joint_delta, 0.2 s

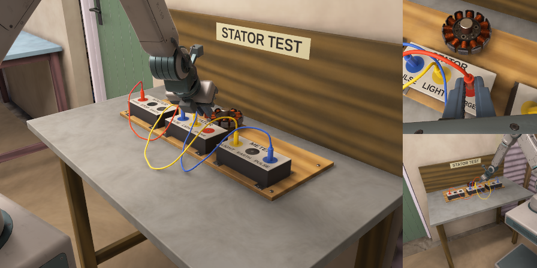R joints 7 39 8 113 -16 -14 0, 679 17 119, 67 11 -73, 22 -97 6, 11. Torso joints 565. Base. Camera -66 -541 491, 72 55 -43, 60 -80 -2

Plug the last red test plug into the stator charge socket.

R527529526492491473514489 B500500500
